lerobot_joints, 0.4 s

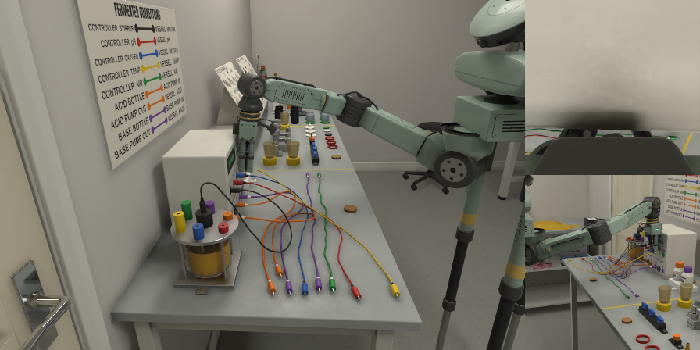R joints 43 108 -80 70 101 -99 27, 843 -66 143, 12 1 -99, 3 -100 0, 13. Torso joints 595. Base. Camera 692 969 528, 9 -92 -37, -100 -8 -4
{"j1.pos": 43.4, "j2.pos": 108.3, "j3.pos": -79.8, "j4.pos": 69.5, "j5.pos": 100.9, "j6.pos": -99.1, "j7.pos": 27.2, "grip.pos": 11, "t1.pos": 595.2, "forward.pos": 0.0, "left.pos": 0.0, "turn_left.pos": 0.0}

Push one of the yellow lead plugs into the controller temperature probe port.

{"j1.pos": 43.8, "j2.pos": 108.3, "j3.pos": -79.7, "j4.pos": 70.4, "j5.pos": 100.5, "j6.pos": -98.6, "j7.pos": 27.6, "grip.pos": 20, "t1.pos": 595.2, "forward.pos": 0.1, "left.pos": 0.0, "turn_left.pos": 0.0}
